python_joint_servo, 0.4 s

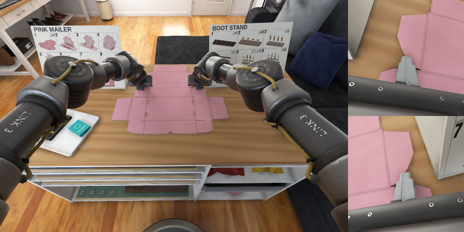R joints 84 -3 -124 32 -38 -3 -44, 820 -125 16, 62 0 -78, 1 -100 1, 0. L joints 85 4 -121 40 -38 -7 -44, 815 161 16, 62 1 -79, 1 -100 0, 0. Torso joints 648. Base. Head 0 50. Camera 126 0 579, 64 0 -77, 0 -100 0
right.servo_j([1.466, -0.045, -2.157, 0.559, -0.662, -0.060, -0.765])
right.gripper.move(0.000)
left.servo_j([1.488, 0.068, -2.116, 0.701, -0.660, -0.125, -0.765])
left.gripper.move(0.000)
torso.move(0.648)
base.move(0.000, 0.000, 0.000)
head.move(-0.001, 0.874)

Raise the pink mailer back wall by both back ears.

right.servo_j([1.464, -0.057, -2.152, 0.564, -0.670, -0.067, -0.757])
left.servo_j([1.487, 0.057, -2.111, 0.711, -0.668, -0.140, -0.752])
